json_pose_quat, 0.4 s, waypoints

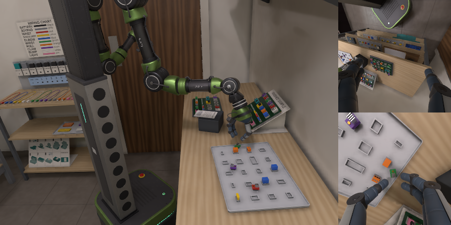R 277 -629 73, 0 11 -99, 1 99 11, 25, tips 0 -22 145, 12 21 147, -12 20 146. L 442 189 271, 0 -48 -88, 68 64 -35, 126, tips 0 75 145, 12 -74 147, -12 -74 147. Base. Camera -517 -1174 679, 54 71 -44, 76 -64 -10
{"right": {"position": [0.277, -0.629, 0.073], "rotation": [0.000, -0.005, -0.999, -0.054], "gripper": 0.025, "thumb": [0.000, -0.022, 0.145], "index": [0.012, 0.021, 0.147], "middle": [-0.012, 0.020, 0.146]}, "left": {"position": [0.442, 0.189, 0.271], "rotation": [0.088, 0.353, 0.903, -0.231], "gripper": 0.126, "thumb": [0.000, 0.075, 0.145], "index": [0.012, -0.074, 0.147], "middle": [-0.012, -0.074, 0.147]}, "base": [0.000, 0.000, 0.000]}

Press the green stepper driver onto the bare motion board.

{"right": {"position": [0.276, -0.628, 0.064], "rotation": [0.000, -0.004, -0.999, -0.053], "middle": [-0.012, 0.021, 0.147]}, "left": {"position": [0.441, 0.189, 0.270]}}
